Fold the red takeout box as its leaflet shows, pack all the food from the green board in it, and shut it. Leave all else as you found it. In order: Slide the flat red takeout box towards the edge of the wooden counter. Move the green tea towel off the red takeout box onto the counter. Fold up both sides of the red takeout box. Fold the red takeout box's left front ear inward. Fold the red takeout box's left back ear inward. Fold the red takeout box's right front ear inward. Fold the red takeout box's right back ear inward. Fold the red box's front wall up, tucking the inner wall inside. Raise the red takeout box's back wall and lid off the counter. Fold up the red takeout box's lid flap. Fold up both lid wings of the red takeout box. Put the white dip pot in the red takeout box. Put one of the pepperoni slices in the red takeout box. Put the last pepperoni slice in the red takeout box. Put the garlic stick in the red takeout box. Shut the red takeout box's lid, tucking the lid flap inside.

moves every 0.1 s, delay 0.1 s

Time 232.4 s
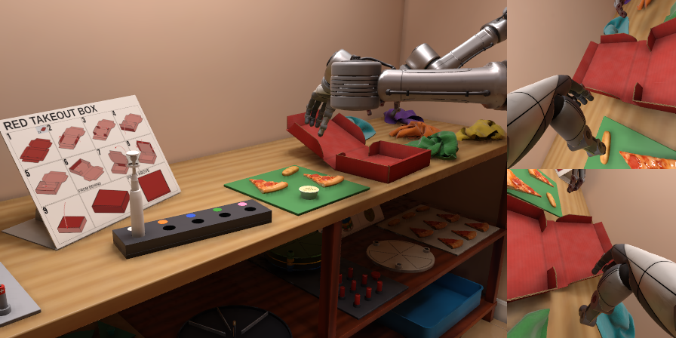C517 R620578689496598518400495502046t512508632i516593634m507547580r489543571e729495680 L550577618483598504514506401082t511498634i525400635m506399635r489399632e553529502

R552496520486502497500t500501500e537493489 L488498455499491486500t500497500i500502500r500503500
R549496517487501497500t500500501e532499491 L489499454499491488500t500495500i500503500m500501500r500501500e500492460
R530496509492500498500e516500495 L491500453499490493500t500487500i500508500m500503500
R510497502497500498500 L491502451499489497500t500499500i500501500m500501500
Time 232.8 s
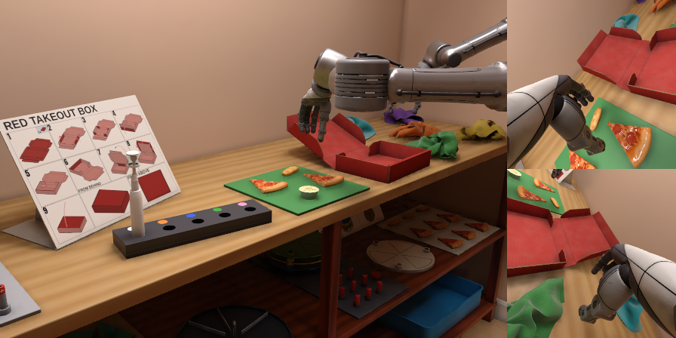C517 R639577696498600501400498504046t512508633i516594635m507547580r489543571e744494676 L546577599499600502528502404073t512492634i525404635m506402635r489402632e553526484

L489505450499488499500t499503500
L489506450500488500500t499506500
L491507452500489500500
L493510456500490500500
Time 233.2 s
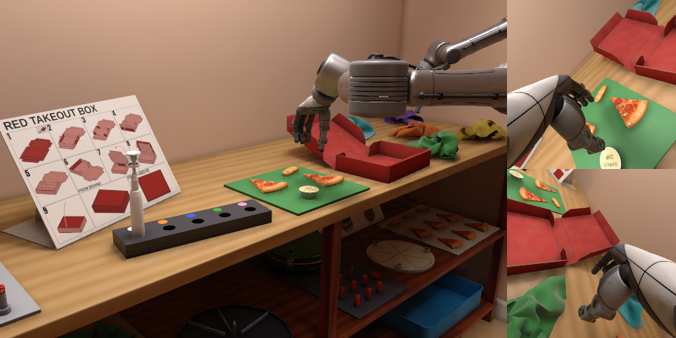C517 R639577696500600500400500504046t512508633i516594635m507547580r489543571e744494676 L541580578499600502545502411076t511495634i525403635m506403635r489402632e557525464

L496523471499493500500
L498533486e501514494
R500500500 L498525495
hold
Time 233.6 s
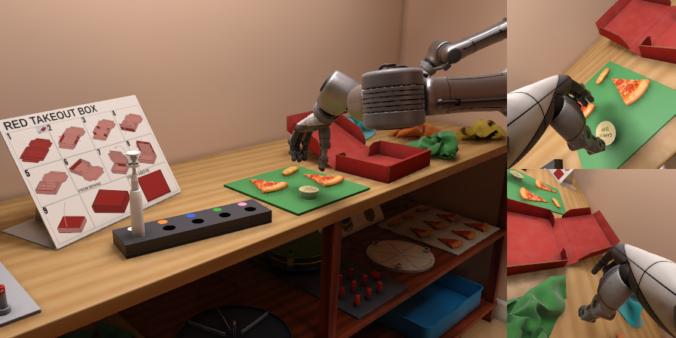C517 R639577696500600500400500504046t512508633i516594635m507547580r489543571e744494676 L540590569499600501550501414076t511495634i525403635m506403635r489402632e560529458

L502500499500500500500
hold
hold
hold
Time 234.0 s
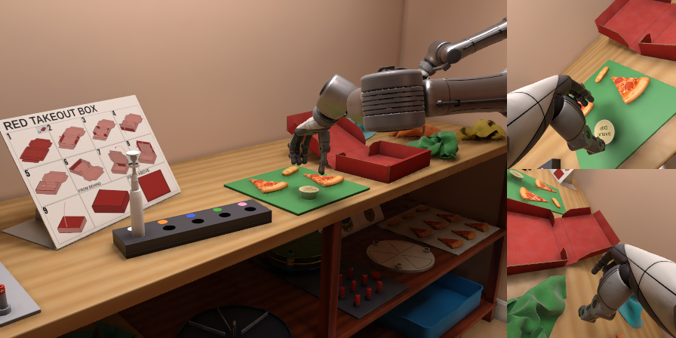C517 R639577696500600500400500504046t512508633i516594635m507547580r489543571e744494676 L540590569499600501550501414076t511495634i525403635m506403635r489402632e560530458

L499500500
hold
hold
L501499500
hold
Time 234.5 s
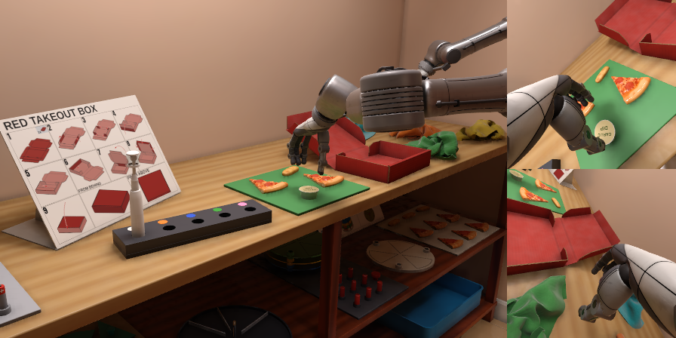C517 R639577696500600500400500504046t512508633i516594635m507547580r489543571e744494676 L540591570499600501550501414076t511495634i525403635m506403635r489402632e560530458

hold
L497522494
L494542490
L495542492
